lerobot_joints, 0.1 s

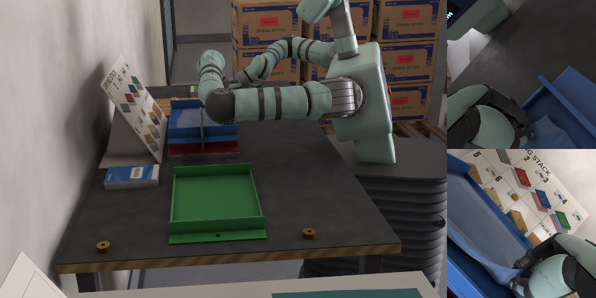R joints 89 66 -71 131 54 -76 100, 536 -82 900, 31 14 -94, 87 36 34, 0, tips 12 39 102, 19 47 105, 4 48 104. L joints 95 47 -61 100 151 -120 -41, 468 79 899, 27 11 -96, 89 36 29, 0, tips 14 -38 102, 19 -48 106, 3 -46 104. Torso joints 139. Base. Camera 44 1509 1444, 27 -88 -39, -96 -28 -3
{"right_j1.pos": 88.8, "right_j2.pos": 66.1, "right_j3.pos": -70.7, "right_j4.pos": 131.2, "right_j5.pos": 53.9, "right_j6.pos": -75.8, "right_j7.pos": 99.6, "right_grip.pos": 0, "right_thumb_x.pos": 12.2, "right_thumb_y.pos": 38.8, "right_thumb_z.pos": 101.9, "right_index_x.pos": 19.0, "right_index_y.pos": 46.6, "right_index_z.pos": 105.4, "right_middle_x.pos": 3.9, "right_middle_y.pos": 47.7, "right_middle_z.pos": 104.0, "left_j1.pos": 94.7, "left_j2.pos": 46.8, "left_j3.pos": -60.6, "left_j4.pos": 99.7, "left_j5.pos": 151.1, "left_j6.pos": -119.9, "left_j7.pos": -41.3, "left_grip.pos": 0, "left_thumb_x.pos": 13.5, "left_thumb_y.pos": -38.0, "left_thumb_z.pos": 102.2, "left_index_x.pos": 19.0, "left_index_y.pos": -48.4, "left_index_z.pos": 105.6, "left_middle_x.pos": 3.0, "left_middle_y.pos": -45.9, "left_middle_z.pos": 104.0, "t1.pos": 139.0, "forward.pos": 0.0, "left.pos": 0.0, "turn_left.pos": 0.0}

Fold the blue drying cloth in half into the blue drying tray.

{"right_j1.pos": 89.0, "right_j2.pos": 66.2, "right_j3.pos": -70.7, "right_j4.pos": 131.2, "right_j5.pos": 54.2, "right_j6.pos": -75.9, "right_j7.pos": 99.5, "right_grip.pos": 14, "right_thumb_x.pos": 12.2, "right_thumb_y.pos": 25.8, "right_thumb_z.pos": 103.9, "right_index_x.pos": 18.0, "right_index_y.pos": 52.6, "right_index_z.pos": 105.4, "right_middle_x.pos": 3.9, "right_middle_y.pos": 52.7, "right_middle_z.pos": 105.0, "left_j1.pos": 95.1, "left_j2.pos": 46.9, "left_j3.pos": -60.6, "left_j4.pos": 99.6, "left_j5.pos": 151.6, "left_j6.pos": -120.0, "left_j7.pos": -41.2, "left_grip.pos": 13, "left_thumb_x.pos": 12.5, "left_thumb_y.pos": -26.0, "left_thumb_z.pos": 104.2, "left_index_x.pos": 18.0, "left_index_y.pos": -52.4, "left_index_z.pos": 105.5, "left_middle_x.pos": 3.0, "left_middle_y.pos": -52.9, "left_middle_z.pos": 105.0, "t1.pos": 139.0, "forward.pos": -0.1, "left.pos": 0.0, "turn_left.pos": 0.0}
